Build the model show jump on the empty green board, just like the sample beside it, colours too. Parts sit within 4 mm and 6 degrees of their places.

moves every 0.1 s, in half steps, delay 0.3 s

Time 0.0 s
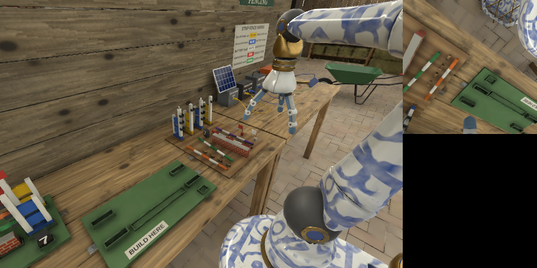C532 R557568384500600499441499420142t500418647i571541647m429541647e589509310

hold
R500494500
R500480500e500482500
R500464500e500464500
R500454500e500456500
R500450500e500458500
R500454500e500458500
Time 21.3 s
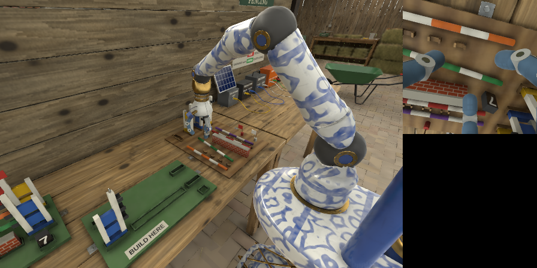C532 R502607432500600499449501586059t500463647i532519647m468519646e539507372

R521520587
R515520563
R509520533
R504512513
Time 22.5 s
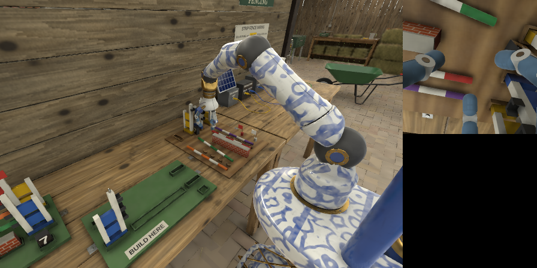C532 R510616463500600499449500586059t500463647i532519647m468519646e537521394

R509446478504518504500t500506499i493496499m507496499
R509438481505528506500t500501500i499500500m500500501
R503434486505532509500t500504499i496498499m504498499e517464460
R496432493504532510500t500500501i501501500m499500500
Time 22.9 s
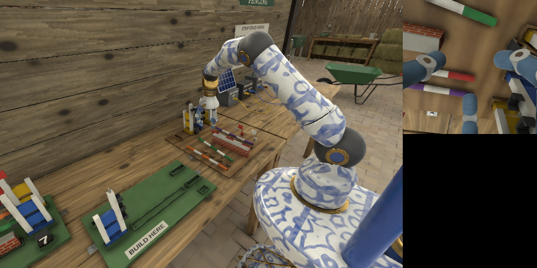C532 R511612461499600501451499587055t500464647i531518647m469518646e538517391

R484434504504532510500
R476438512504534510500
R465444519504534510500t500499500
R457450521504532510500
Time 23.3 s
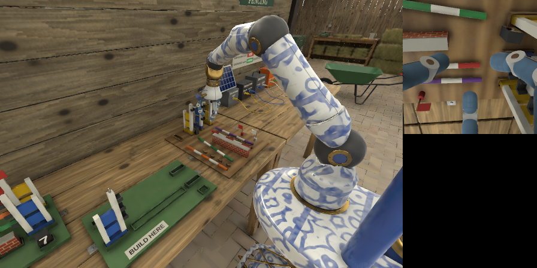C532 R512598458493600506473492596048t500468646i528516646m472516646e542509382

R451458524504532513500
R447466525504532513500
R445472526502530511500
R447480525502526511500
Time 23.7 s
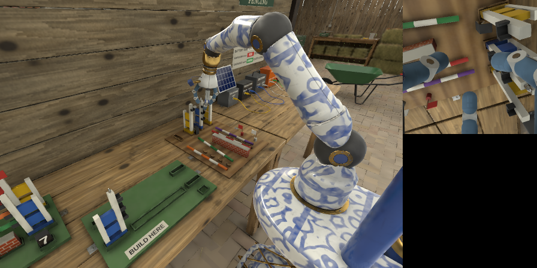C532 R504586462488599512499488599050t500467647i529517646m471516646e542509381

R460494518503516509500
R476504509501506504500
R488506505
hold
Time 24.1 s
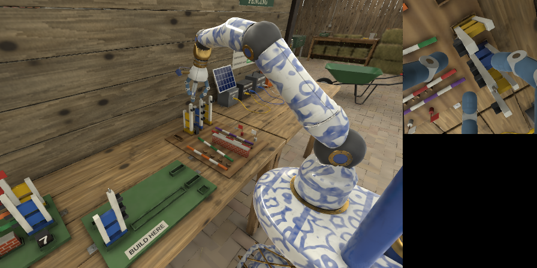C532 R492579468483597517522487597051t500466647i529517646m471516646e538514384

R500500500
hold
R500502500t500503500i499499501m501499501
R500512497t500505500i497498501m503498501
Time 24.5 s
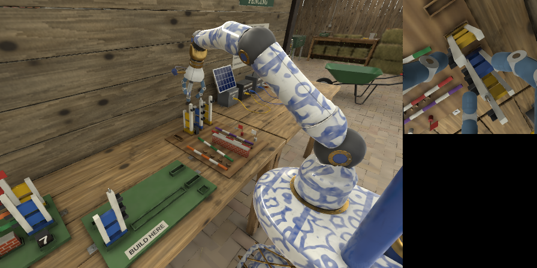C532 R489580470482597518525487596051t500466647i529517646m471516646e537516386

R499524496t500505500
R500534497t500505500i495497500m505498500
R500538497497500500500t500505500i495497500m505498500
R499536499t500505500i495497500m505497500
R500528500t500505500i495497500m505497500
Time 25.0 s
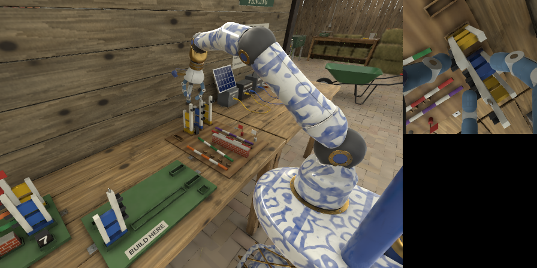C532 R489582469481597518525487596046t500470647i527516647m472515647e536516385

R500516500t500505500i495497500m505497500
Rt500505500i495497500m505497500
R500500500t500505500i495497500m505497500
Rt500505500i495497500m505497500
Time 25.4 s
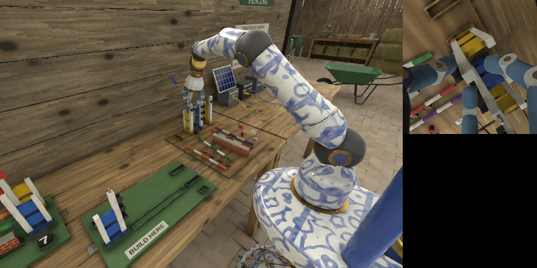C532 R489590469482597517525488596033t500476647i521512647m478512647e535518386

Rt500505500i495497500m505497500
Rt500505500i495497500m505497500
Rt500503500i495497500
Rt500500499i494497499m501499499
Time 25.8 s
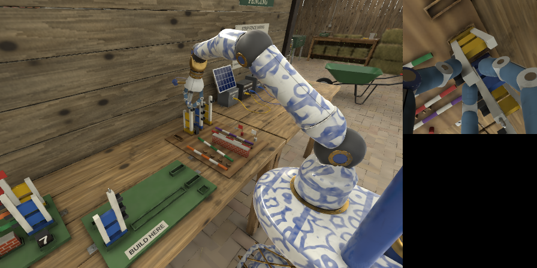C532 R489591469482597517525488596020t500483647i516509647m484509647e535518386

Rt500504498i496497497m506496497
Rt500508496i493496495m510494494
Ri495497496m509494495
Rt500505498i497499499m506495497
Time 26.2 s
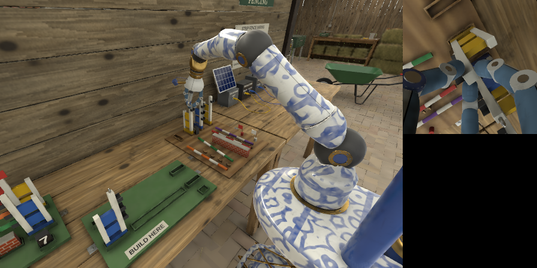C532 R489591469482597517525488596014t500485647i512507648m486508648e535518386

hold
Rm505494497
R500496500i497498498
R500482500
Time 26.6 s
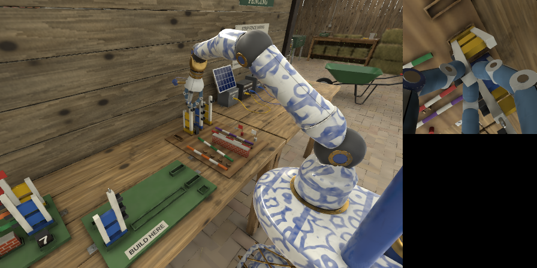C532 R489591469482597517525488596011t500486646i510506646m488508647e535518386

R500466497e499494493
R493460487500498500500
R480464472501496499500
R464468449500488497500t500506498m506493497
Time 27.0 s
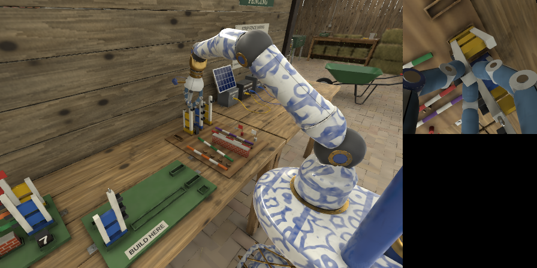C532 R488590469482597517525488596011t500486647i510506646m487508647e535517386

R450474426499478496500
R445482417499470496500
R446488416499466496500m506493496
R451492415497464494500
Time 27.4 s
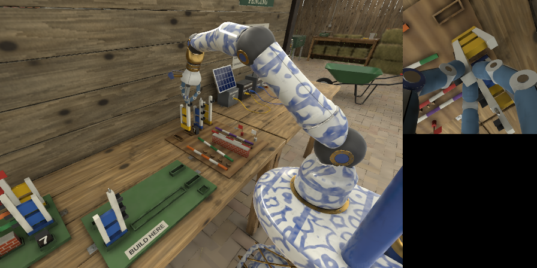C532 R484582463482597517521487597011t500485647i510506646m487508647e535515381

R451494415497464494500
R454498415497464497500
R455500413497464497500t500506497m506492496
R457500412497462497500e491502470
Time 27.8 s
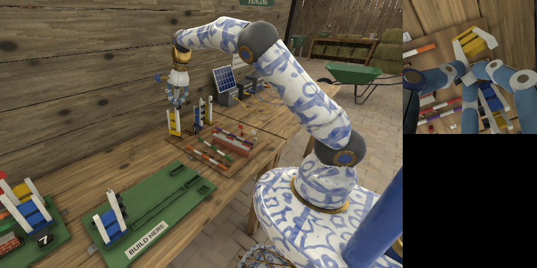C532 R472579444482598511496488599011t500486647i510506646m487508647e534512374

R455502411497462500500
R458504411497464500500m507492495
R461502411497464500500t500507497
R461502408497462500500
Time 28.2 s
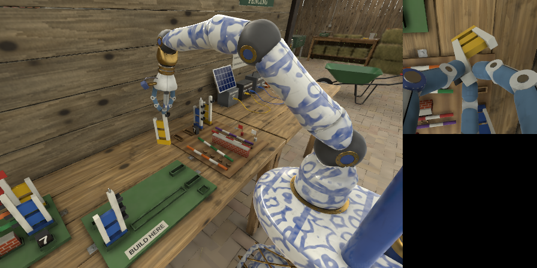C532 R463579428482598506472489595011t500486647i510506646m487507647e532512367

R462502409497462500500
R462502409496464501500
R465500410497464503500
R467500408497464503500
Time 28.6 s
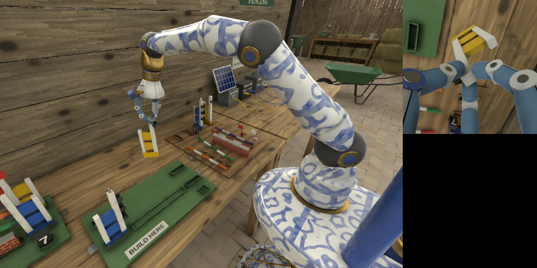C532 R452580406482598498443491582011t500486647i510506646m487507647e531512362

R467500408497464503500
R467500408497464506500
R468498407497462506500e484516474
R469498405497462506500
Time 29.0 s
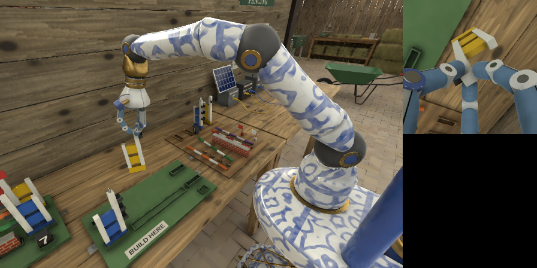C532 R444580385483598492423492563011t500486647i510506646m487507647e528514357

R469500405497466506500
R472502411497474506500
R475504417497482503500
R482516443499490501500i498499499
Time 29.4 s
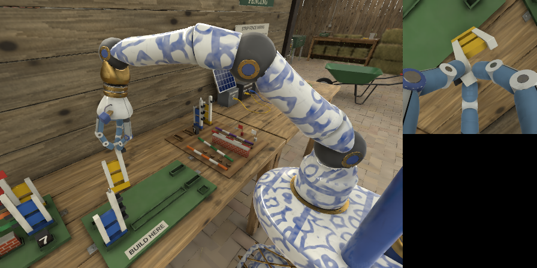C532 R436580365483597485408490538011t500486647i510506646m487507647e525517352

R491522470
R499514493
R500504500
hold
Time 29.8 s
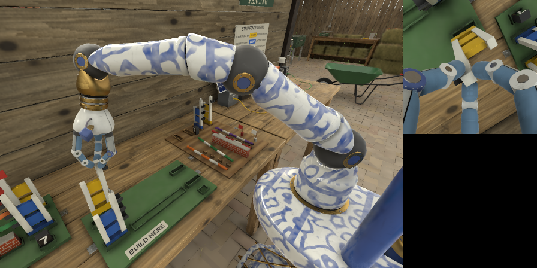C532 R430582348483597482404488525011t500486647i510506646m487507647e521522347

hold
R499500499499498499500
R497502497500498497500
R496504498
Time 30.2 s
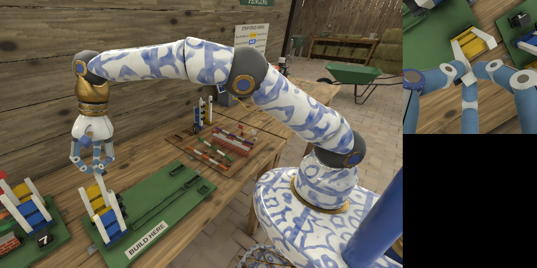C532 R430584347483597481404488524011t500486647i510506646m487507647e521523347

hold
hold
hold
R501498501499500499500
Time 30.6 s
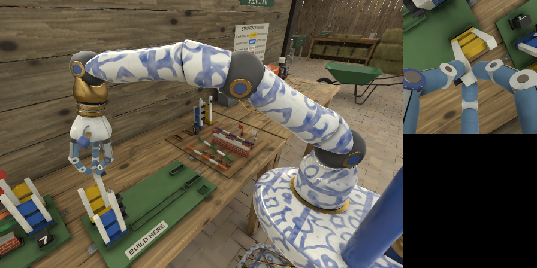C532 R429584346485597481403489524011t500486647i510506646m487507647e520524347

R501498501500498497500
R499498501500498497500
R500500500
hold
